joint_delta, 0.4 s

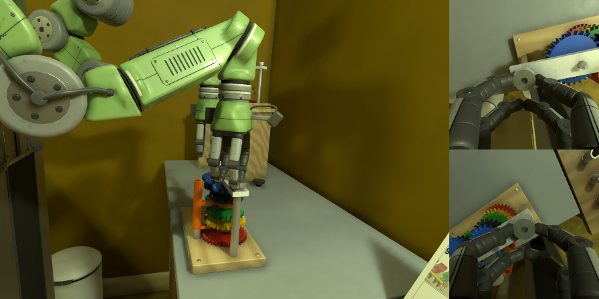R joints -10 -53 73 98 73 -162 -151, 320 -153 181, 0 0 -100, -58 -81 0, 22, tips 19 -18 146, 18 20 146, -18 6 142, -18 -6 141. L joints -26 -57 93 74 55 -141 152, 337 72 179, 0 0 -100, -32 -95 0, 22, tips 18 19 146, 18 -19 146, -18 -7 141, -18 7 141. Torso joints 784. Base. Camera 146 -605 335, 33 92 -20, 94 -33 5

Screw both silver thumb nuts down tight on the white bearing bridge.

R488474560441426577722483t500540474i500447459m500461468r500539469 L517532460526529462240483t500459475i500554458m500540469r500461469 B500500500
